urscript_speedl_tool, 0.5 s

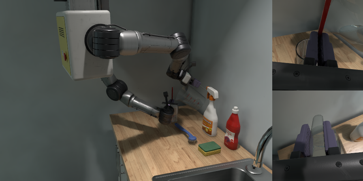R 373 414 1315, 87 49 -3, -4 1 -100, 22. L 212 523 1277, 33 -8 94, 95 0 -33, 5. Base. Camera 663, -1 32 95, 100 2 0

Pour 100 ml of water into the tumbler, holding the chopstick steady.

speedl(in_tool([0.000, 0.000, 0.000, 0.00, 0.00, 0.00]), a=5) # right
rq_move(254) # right
speedl(in_tool([0.000, 0.000, 0.000, 0.00, 0.00, 0.00]), a=5) # left
rq_move(239) # left
set_base([0.000, 0.000, 0.000])
